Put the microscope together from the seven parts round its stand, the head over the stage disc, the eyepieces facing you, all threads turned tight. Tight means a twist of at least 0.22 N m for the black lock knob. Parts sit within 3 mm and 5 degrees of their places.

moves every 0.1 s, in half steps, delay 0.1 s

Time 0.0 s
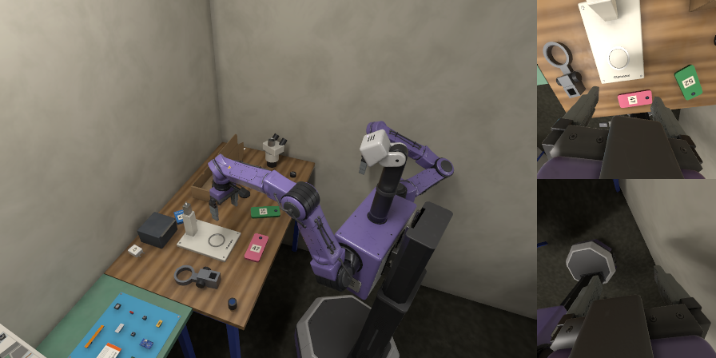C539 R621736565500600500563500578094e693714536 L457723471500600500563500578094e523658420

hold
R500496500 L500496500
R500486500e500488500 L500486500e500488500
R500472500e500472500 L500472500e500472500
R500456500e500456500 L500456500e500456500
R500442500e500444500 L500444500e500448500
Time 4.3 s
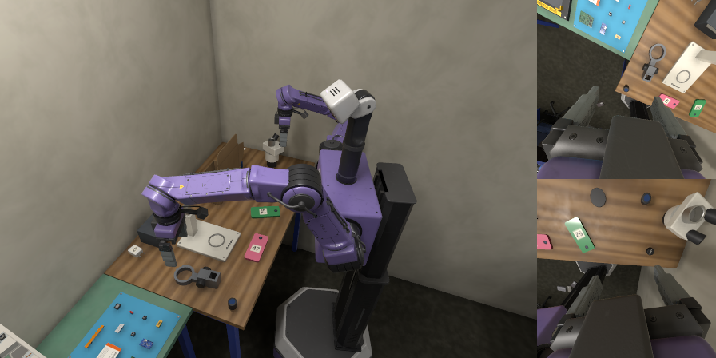C539 R513697563500600500506500600094e588674581 L435683391500600500506500600094e518618387

R507500503 L503498505
hold
R503500501
L497500499
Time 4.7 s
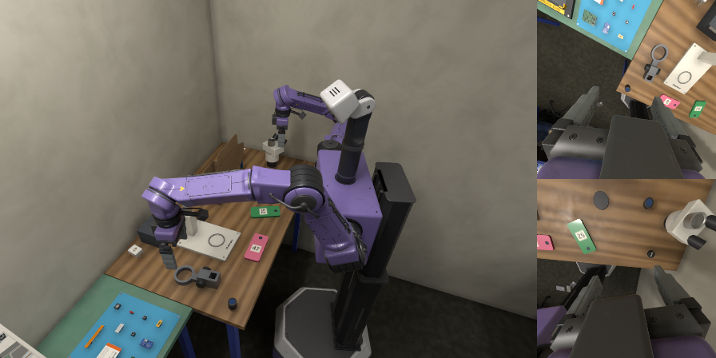C539 R514697563500600500505500600094e589675581 L435683391500600500505500600094e518618387

hold
hold
hold
hold
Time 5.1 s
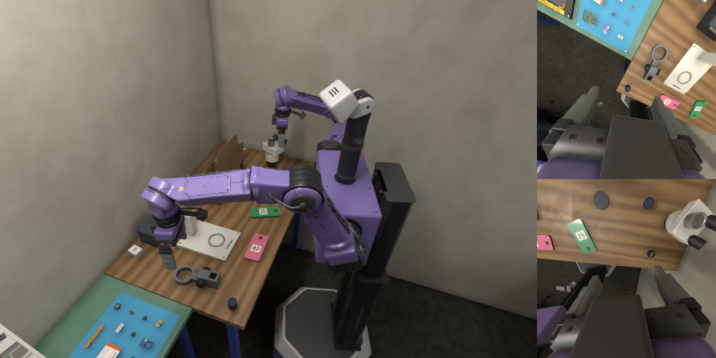C539 R514697563500600500505500600094e589674581 L435683391500600500505500600094e518618387

hold
hold
R484518494 B500500500
R468538488501502502500
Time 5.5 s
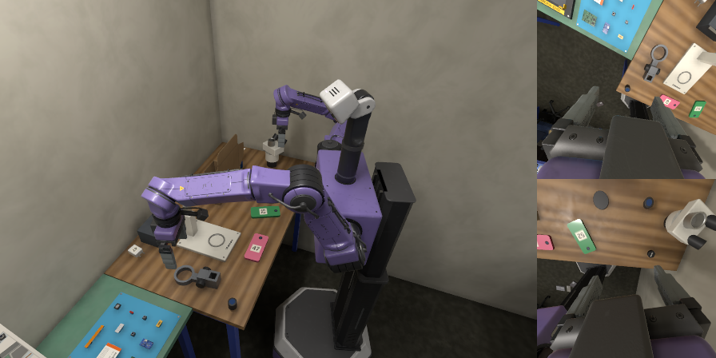C539 R514697563500600500505500600094e589674581 L435683391500600500505500600094e518618387

R442568481499504503500
R423588475501506504482
R411602471501506504500
R406608467501506504500
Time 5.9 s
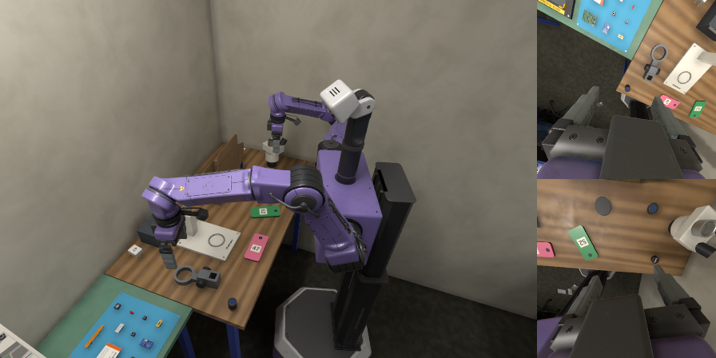C539 R505707560499600500508500600076e580678584 L435683391500600500505500600094e518618387

R406612467502506506500
R406614467500508507500
R408616467500508507500
R411616468500506507500
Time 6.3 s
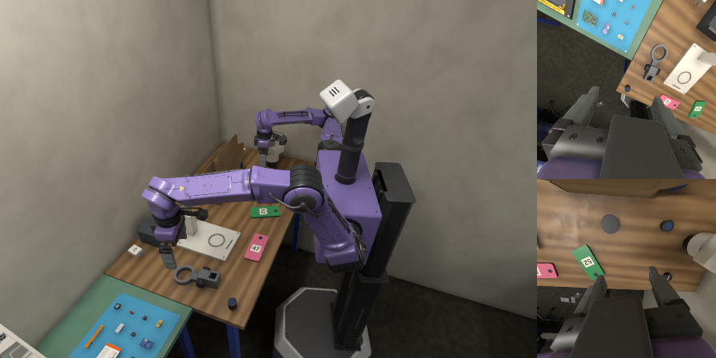C539 R490725555497600500512500599076e566680587 L435683391500600500505500600094e518618387

R415620470502506506500
R423622472502504506500
R442612478
R462596487501502504500
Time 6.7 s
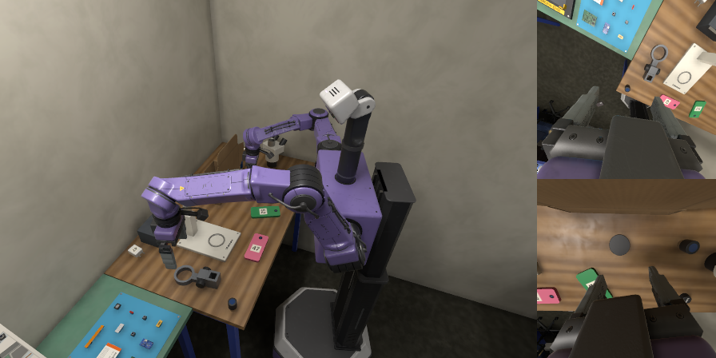C539 R476744550495600501515500599076e553683586 L435683391500600500505500600094e518618387

R479570494
R490546499
R497528499499500503500
R497514499
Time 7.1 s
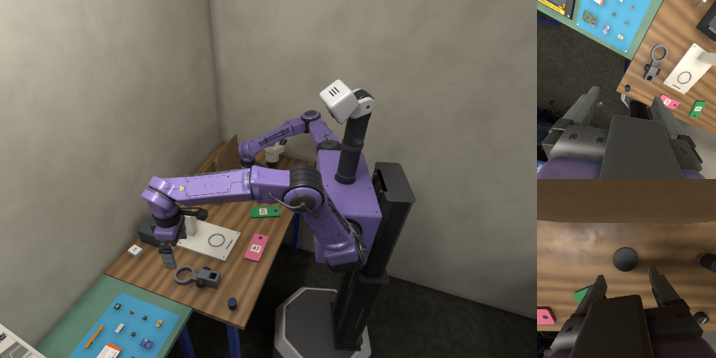C539 R473755549494600501515500599076e549684586 L435683391500600500505500600094e518618387

hold
hold
hold
R500514500
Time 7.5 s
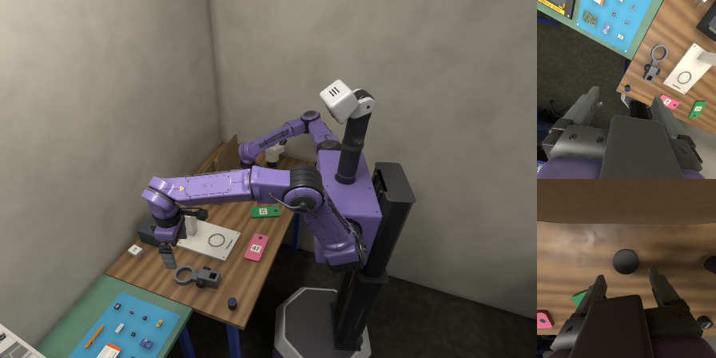C539 R472757549493600501515500599076e549684586 L435683391500600500505500600094e518618387

R497528499
R496548501
R496556501
R496554501
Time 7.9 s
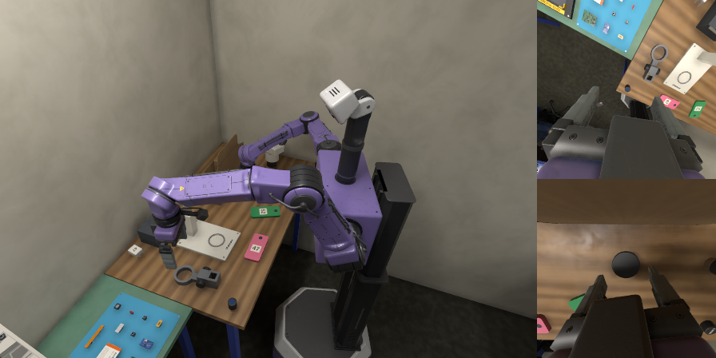C539 R472763549493600501515500599076e547685586 L435683391500600500505500600094e518618387

R497544499
R498532501
R499520498
hold
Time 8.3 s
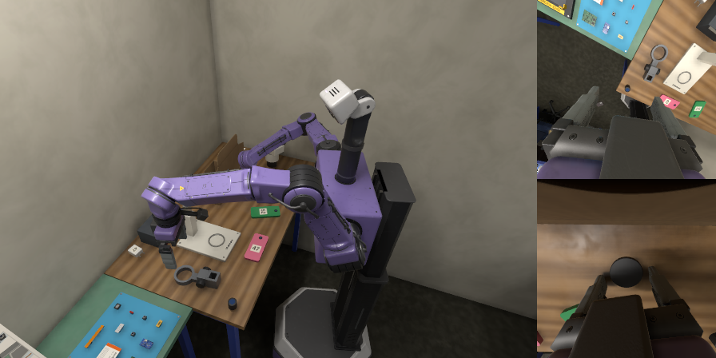C539 R471769549493600501515500599076e546687585 L435683391500600500505500600094e518618387

R500504500
hold
hold
R500500500500500500470
hold
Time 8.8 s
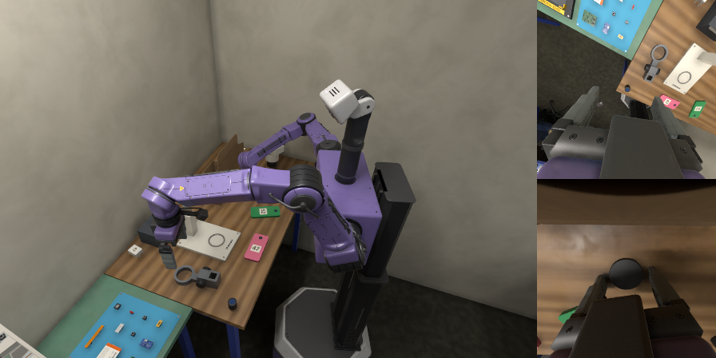C539 R471769549493600501515500599076e545687585 L435683391500600500505500600094e518618387

hold
hold
R500496500
R500484500
R499468496
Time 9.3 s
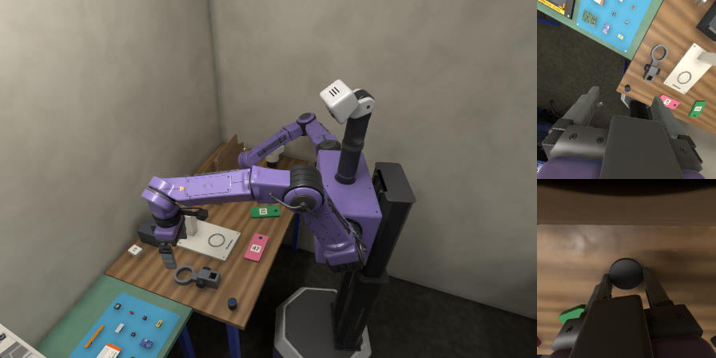C539 R471769549493600501515500599056e545687585 L435683391500600500505500600094e518618387

R493446476
R487428451e482498495
R479422422500500500500
R473424402
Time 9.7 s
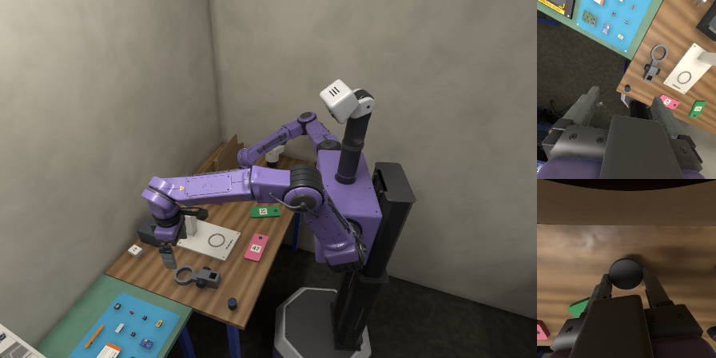C539 R470761545493600501515500599056e544686585 L435683391500600500505500600094e518618387

R469434389
R467442382
R465450379e405502458
R466456376500502500500
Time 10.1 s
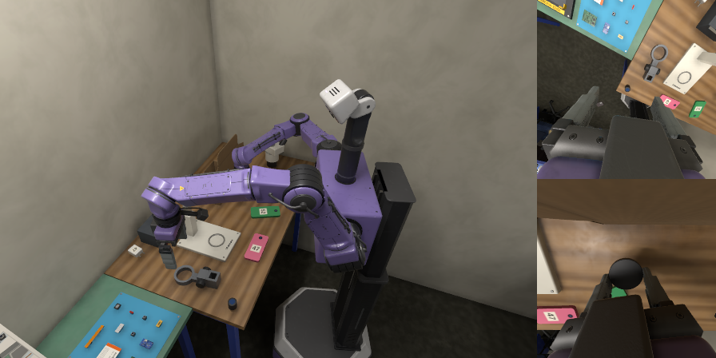C539 R465750527493600501515500599056e530686580 L435683391500600500505500600094e518618387

R463462373
R464468370
R462472371e403490423
R462478371e406492414
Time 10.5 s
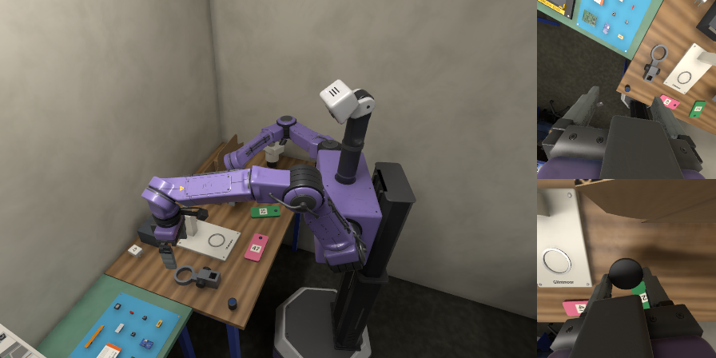C539 R459744507493600502517499599056e514684570 L435683391500600500505500600094e518618387

R461484370e413498406
R461492370e419498400 Le500500500
R461506370e427506395
R464522377e438510397
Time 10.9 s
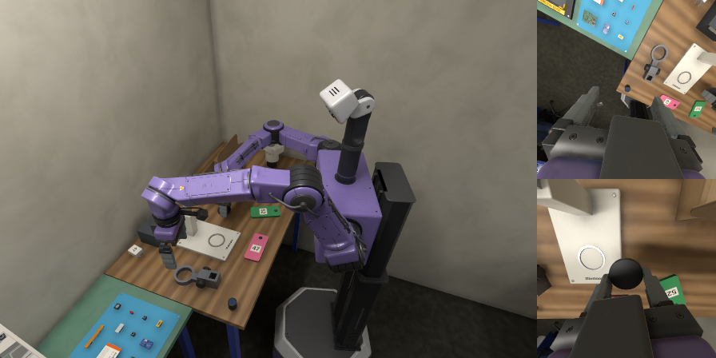C539 R452742486493600502516499599056e500684554 L435683391500600500505500600094e518618387

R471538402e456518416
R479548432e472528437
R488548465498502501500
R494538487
